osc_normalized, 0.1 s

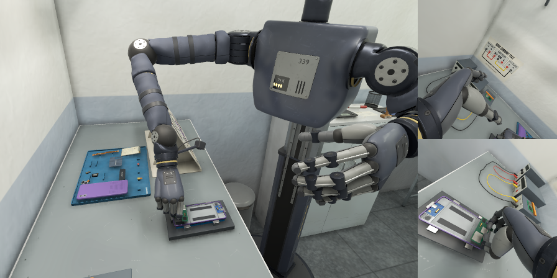R 459 -106 43, -3 1 -100, 54 84 -1, 4, tips 18 33 107, 18 59 109, 6 44 65, -10 42 58, -22 41 53. L 471 202 382, 35 -88 -32, -93 -37 -1, 96, tips 15 12 123, 21 -106 124, 4 -106 125, -13 -107 122, -28 -104 102. Base. Camera 805 311 555, -67 -60 -45, -69 73 5

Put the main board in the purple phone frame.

[-0.001, 0.004, -0.004, -0.001, 0.002, 0.006, 0.99, 0.000, 0.000, 0.000, 0.000, 0.000, 0.000, 0.000, 0.000, -0.007, 0.001, 0.001, -0.007, 0.000, 0.000, 0.000, 0.000, 0.000, 0.000, 0.000, 0.000, 0.000, -1.00, 0.000, 0.000, 0.000, 0.000, 0.000, 0.000, 0.000, 0.000, 0.000, 0.000, 0.000, 0.000, 0.000, 0.000, 0.000, 0.000, 0.000, 0.000]
